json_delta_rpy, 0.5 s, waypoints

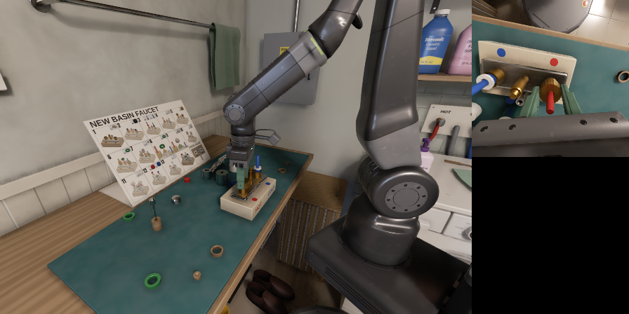R 360 200 105, 0 0 -100, -67 75 0, 35. Base. Camera -89 521 441, 76 -50 -42, -55 -83 0

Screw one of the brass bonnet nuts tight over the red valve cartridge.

{"arm": {"position": {"x": -0.4, "y": -1.1, "z": -0.5}, "rotation": {"roll": 0.0, "pitch": 0.0, "yaw": -58.5}, "grip": 0.23}}
